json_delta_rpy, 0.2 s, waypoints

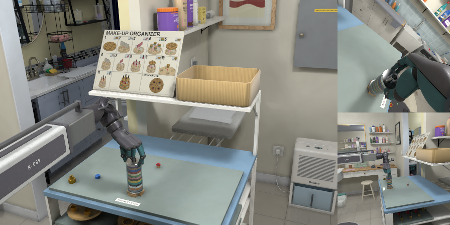R 665 -57 158, 1 0 -100, 0 -100 0, 51, tips 15 13 122, 24 79 123, 6 78 123, -8 28 65, -17 31 57. Base. Camera -277 -718 775, 83 44 -35, 46 -89 -4

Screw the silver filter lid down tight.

{"arm": {"position": {"x": 0.3, "y": 0.4, "z": 0.0}, "rotation": {"roll": -0.3, "pitch": 0.3, "yaw": -27.2}, "grip": 0.38, "thumb": {"thumb_x": 1.9, "thumb_y": 17.8, "thumb_z": -3.0}, "index": {"index_x": -1.1, "index_y": -10.4, "index_z": -0.9}, "middle": {"middle_x": 0.0, "middle_y": -9.5, "middle_z": -2.1}, "ring": {"ring_x": -0.2, "ring_y": 0.0, "ring_z": -1.6}, "little": {"little_x": 0.5, "little_y": -0.6, "little_z": 1.2}}}
